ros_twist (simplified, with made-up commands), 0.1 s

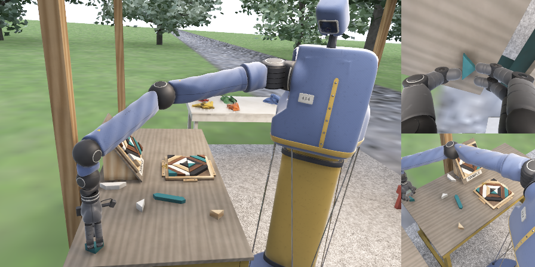R 909 -597 892, 0 0 -100, 61 79 0, 25, tips 0 -25 159, 15 23 160, -15 23 160. Base. Camera 1479 120 1659, -83 -44 -35, -49 87 6

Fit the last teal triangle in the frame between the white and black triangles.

twist: {linear: {x: 0.002, y: -0.002, z: -0.013}, angular: {x: 0.00, y: 0.00, z: 0.00}}
gripper: {position: 0.026}
thumb: {thumb_x: 0.000, thumb_y: 0.000, thumb_z: 0.000}
index: {index_x: 0.000, index_y: 0.000, index_z: 0.000}
middle: {middle_x: 0.000, middle_y: 0.000, middle_z: 0.000}
cmd_vel: {linear: {x: 0.000, y: 0.000}, angular: {z: 0.00}}
